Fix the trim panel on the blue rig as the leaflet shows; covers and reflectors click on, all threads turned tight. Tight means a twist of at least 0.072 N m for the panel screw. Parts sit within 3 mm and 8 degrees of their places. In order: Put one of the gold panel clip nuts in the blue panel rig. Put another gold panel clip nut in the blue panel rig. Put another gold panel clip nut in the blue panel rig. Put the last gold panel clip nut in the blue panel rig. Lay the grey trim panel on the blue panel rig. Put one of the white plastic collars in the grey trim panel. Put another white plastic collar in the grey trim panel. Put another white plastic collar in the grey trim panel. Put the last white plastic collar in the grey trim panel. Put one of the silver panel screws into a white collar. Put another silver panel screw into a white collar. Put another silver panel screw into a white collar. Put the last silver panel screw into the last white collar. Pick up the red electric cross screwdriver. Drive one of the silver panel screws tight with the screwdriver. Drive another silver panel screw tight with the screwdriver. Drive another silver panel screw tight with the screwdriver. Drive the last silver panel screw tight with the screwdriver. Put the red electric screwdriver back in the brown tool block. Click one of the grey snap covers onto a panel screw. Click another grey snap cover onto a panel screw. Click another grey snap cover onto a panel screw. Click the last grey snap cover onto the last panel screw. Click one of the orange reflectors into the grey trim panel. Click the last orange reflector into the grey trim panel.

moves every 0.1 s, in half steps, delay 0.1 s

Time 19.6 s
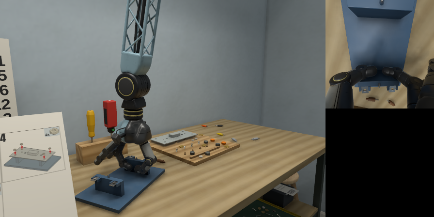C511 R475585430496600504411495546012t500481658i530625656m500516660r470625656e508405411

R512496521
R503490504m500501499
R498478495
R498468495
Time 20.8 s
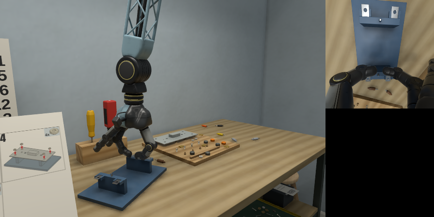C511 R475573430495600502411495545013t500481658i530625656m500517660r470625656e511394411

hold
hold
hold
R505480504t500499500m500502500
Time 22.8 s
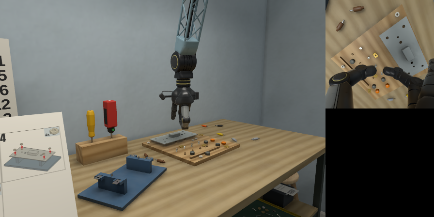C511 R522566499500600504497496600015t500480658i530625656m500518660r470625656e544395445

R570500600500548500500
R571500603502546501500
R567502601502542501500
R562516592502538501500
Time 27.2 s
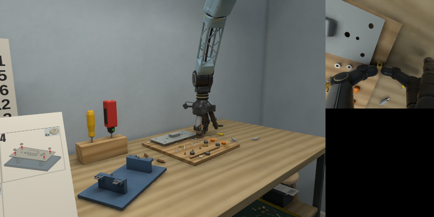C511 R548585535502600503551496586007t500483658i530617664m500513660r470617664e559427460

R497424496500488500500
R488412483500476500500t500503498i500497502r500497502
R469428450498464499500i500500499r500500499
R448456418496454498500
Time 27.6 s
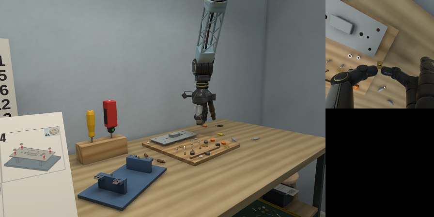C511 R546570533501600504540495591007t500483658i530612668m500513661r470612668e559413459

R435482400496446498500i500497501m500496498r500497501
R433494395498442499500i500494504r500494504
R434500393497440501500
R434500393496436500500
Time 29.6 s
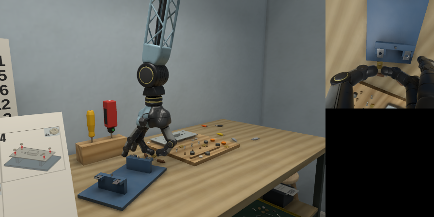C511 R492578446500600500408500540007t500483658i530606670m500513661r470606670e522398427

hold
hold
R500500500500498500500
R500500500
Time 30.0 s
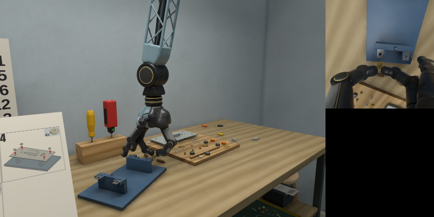C511 R492578446500600500408500540007t500483658i530606670m500513661r470606670e522398427

hold
hold
R501498498502500501500
R500498496502502505500
R498496495502502510500
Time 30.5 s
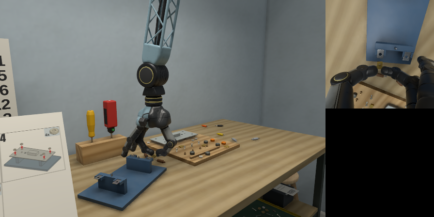C511 R492578446500600500408500539007t500483658i530606670m500513661r470606670e521398427

R498496495502502510500
R500496496502500510500
R502498492502500510500
R501498494502502510500
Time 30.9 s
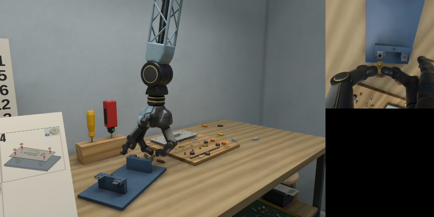C511 R491577445494600502409493540007t500483658i530606670m500513661r470606670e523396428

hold
R497500496
R496500494
hold
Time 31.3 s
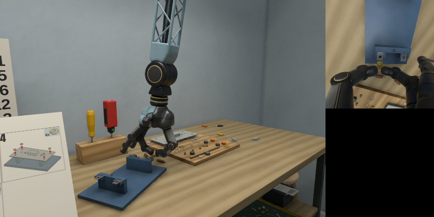C511 R491577444489599503409489541007t500483658i530606670m500513661r470606670e524396429

R498500495
R498500495
R496500494
R496500494
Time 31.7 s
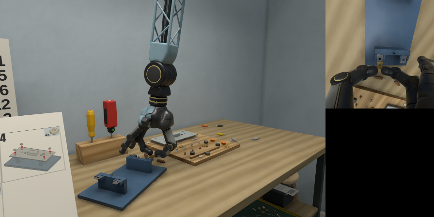C511 R491577443489599503409489541007t500483658i530606670m500513661r470606670e523396428

R497500492
R499500493
hold
hold
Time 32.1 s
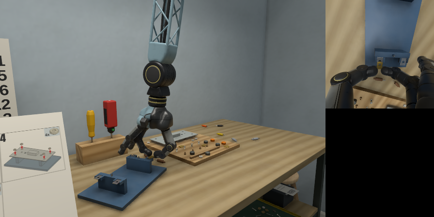C511 R490577441489599503409489541007t500483658i530606670m500513661r470606670e522396427

hold
Rt500501499m500497498
Rt500501500m500499500
Rt500499500m500501500
hold
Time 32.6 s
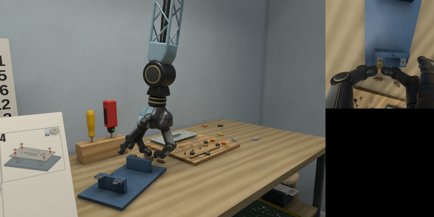C511 R490577441489599503409489541007t500483658i530606670m500513661r470606670e522396427

Rt500498500m500502500
Rt500496500i500508495m500505500r500508495
Rt500497500i500513491r500513491
Ri500514490m500503499r500514490
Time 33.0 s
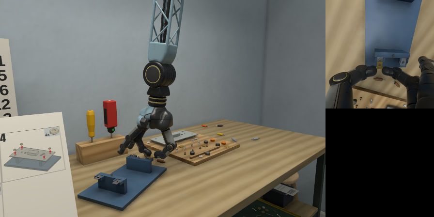C511 R490577441489599503409489541013t500480658i530611668m500516661r470611668e522396427

Ri500510492r500510492
Ri500506495r500506495
hold
R501500503i500503497r500503497
R503500508499500497500
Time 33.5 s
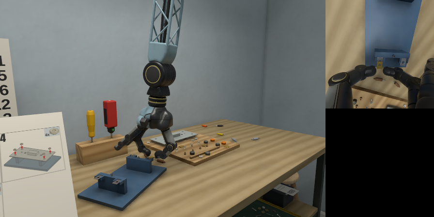C511 R490577441489599503409489541016t500479658i530623659m500518660r470623659e522396427

R506500512497500492500
R508500511497502488500i500504497r500504497
R513502506496504485500
R515502496498502486500i500502498r500502498
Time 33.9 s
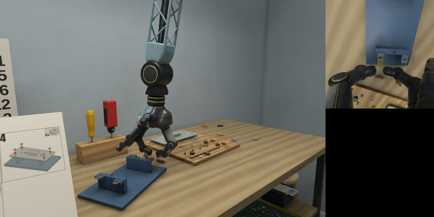C511 R492577443495600501409495542016t500479658i530623658m500518660r470623658e522396427

R515500492
R511500490499500497500
R505500489
R497500488
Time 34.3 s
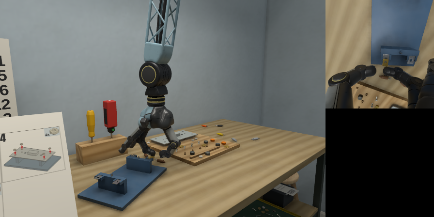C511 R494577442500600500409500543016t500479658i530625657m500518660r470625657e520396425

R493500486
R494500488
R497500492
R498500495
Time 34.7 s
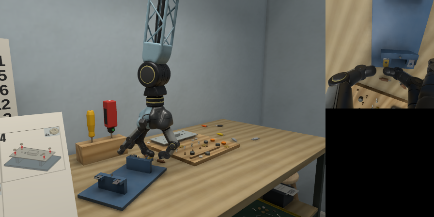C511 R493577439500600500409500542015t500479658i530625657m500518660r470625657e519396423

R498500495
hold
Rm500501501
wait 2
R503480504
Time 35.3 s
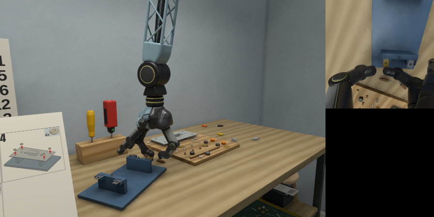C511 R493577439500600500410500543015t500479658i530625657m500518659r470625657e519396423

R511460514500502500500
R534446532502510501500
R561448545501518503500
R587466559501530503500
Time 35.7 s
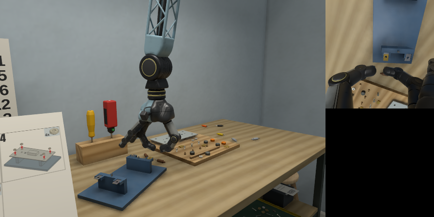C511 R496570442500600500411500545016t500479658i530625657m500518660r470625657e522390424

R602486569501540503500
R608500572501548503500
R608500571503552504500
R609500570504556502500
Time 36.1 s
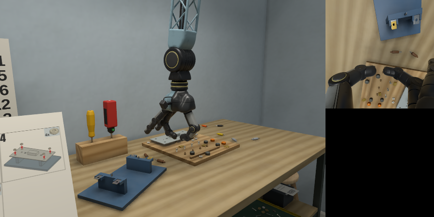C511 R516566455498600502426497567016t500479658i530625657m500518660r470625657e536384434

R608498571505558503500
R605500572505558503500
R608500571505558503500
R608500572505556503500
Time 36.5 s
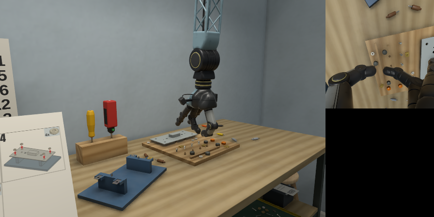C511 R538566470498600506460494591016t500479658i530625657m500518660r470625657e551383445

R606502571504552500500
R599512567504546500500
R590528558504540500500
R561550540504530500500
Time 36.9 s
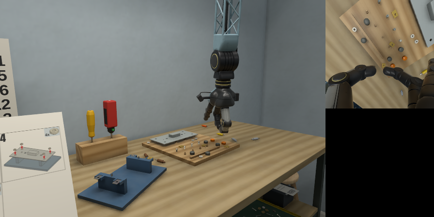C511 R560567484500600510497490599016t500479658i530625657m500518660r470625657e565385453

R531566519503518499500
R508562506503508499500
R502548501
R500524500
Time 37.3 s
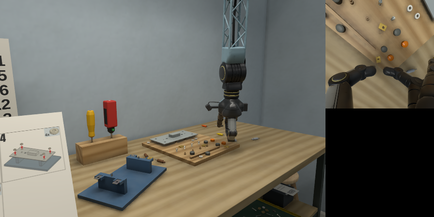C511 R568579490502599511513489599016t500479658i530625657m500518660r470625657e569396459

R498508499500500500500
hold
hold
hold
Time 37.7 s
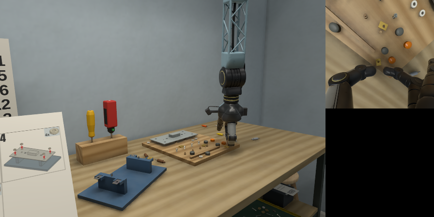C511 R568582490502599511513489599016t500479658i530625657m500518660r470625657e569399460

hold
R500504500
R500508500
R499512502
R500512500
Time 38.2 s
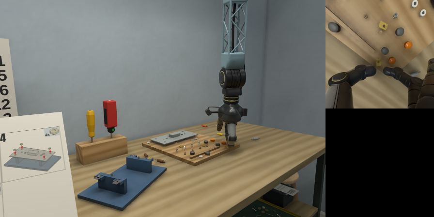C511 R568583490502599511513489599016t500479658i530625657m500518660r470625657e569400460

R500512500
R500510500
R500510500
R500510500
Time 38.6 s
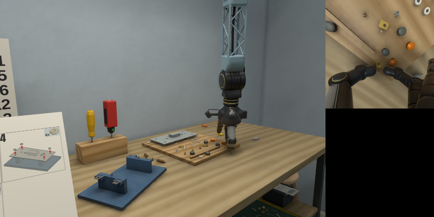C511 R568585490502599511513489599016t500479658i530625657m500518660r470625657e569403461

R500510500
R500498500t500500501
hold
hold
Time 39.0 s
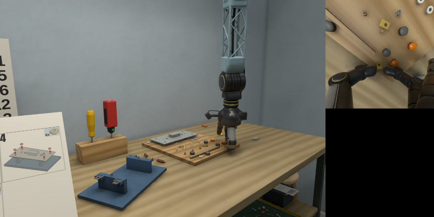C511 R568586490502599511513489599016t500480657i530625657m500518660r470625657e569403461

hold
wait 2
Rt500502500m500498500
Rt500505500m500495500
Rm500495500
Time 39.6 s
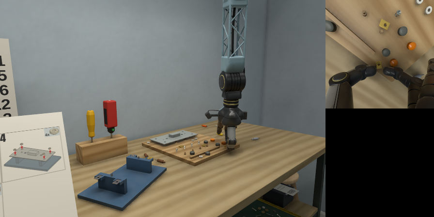C511 R568586490502599511513489599014t500480658i530625657m500517660r470625657e569403461

Rt500504500m500495500
Rt500504500m500495500
Rt500499500m500498499
Rt500501499i500496504m500496497r500496504
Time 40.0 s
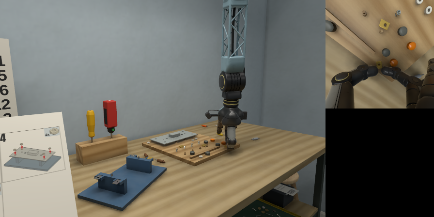C511 R568586490502599511513489599006t500484659i530625657m500514661r470625657e569403461

Rt500501498i500493506r500493506
Rt500503498i500493506m500495497r500493506
R500498500i500494505m500495498r500494505
R500490500i500494504r500494504
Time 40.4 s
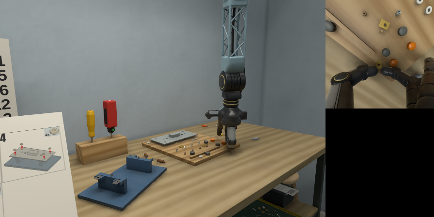C511 R568586490502599511513489599007t500483658i530618663m500513660r470618663e569403461

R500476500i500496503r500496503
R498460499500498500500i500497502r500497502
R498434499498492499500i500495503r500495503
R489418495498486499500
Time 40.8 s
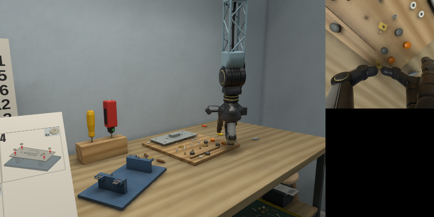C511 R568580490502599511512489599007t500483658i530613666m500513661r470613666e569399460

R457424484497478501500
R421446466496470500500i500497502r500497502
R396474457495466497500
R386492455496462498500
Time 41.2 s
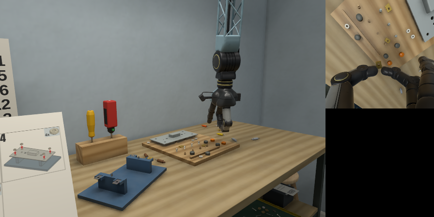C511 R557566486500600509494491599007t500483658i530608670m500513661r470608670e566385454

R387500453496460500500
R389500454496458500500
R389500454495456497500
R386500452495456497500
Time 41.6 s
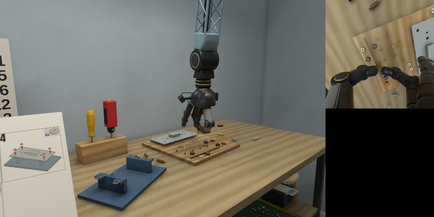C511 R534566476498600506465494594007t500483658i530606670m500513661r470606670e551385446

R385500454496456498500
R389500454496456498500
R387500453496456498500
R387500453496458498500
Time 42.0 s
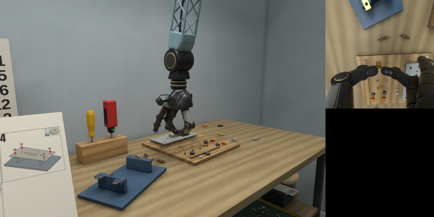C511 R510566467499600502437497578007t500483658i530606671m500513661r470606671e537387437

R387500453496462498500
R391502454498466499500
R402512460499472497500
R419524466498478499500
